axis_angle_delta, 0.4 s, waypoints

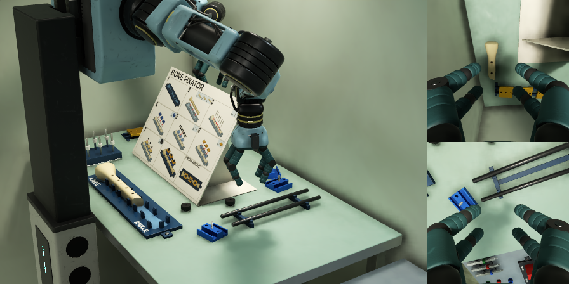R 274 -277 141, 0 0 -100, 95 -31 0, 43, tips 19 -29 131, 19 30 132, -19 29 131, -19 -29 131. L 490 240 208, -1 0 -100, -100 7 1, 44, tips 19 30 131, 19 -30 131, -19 -30 131, -19 30 131. Base. Camera -535 -1435 795, 48 79 -37, 85 -52 0

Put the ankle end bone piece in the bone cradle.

right position: 0.0 0.0 0.0; rotation: 0.04 -1.00 -0.06 0.1; index: 0.0 0.0 0.0; middle: 0.0 0.0 0.0; ring: 0.0 0.0 0.0
left position: 2.3 4.4 -17.2; rotation: 0.24 -0.49 -0.84 0.7; gripper: 4.4; thumb: 0.0 0.0 0.0; index: 0.0 0.0 0.0; middle: 0.0 0.0 0.0; ring: 0.0 -0.1 0.0
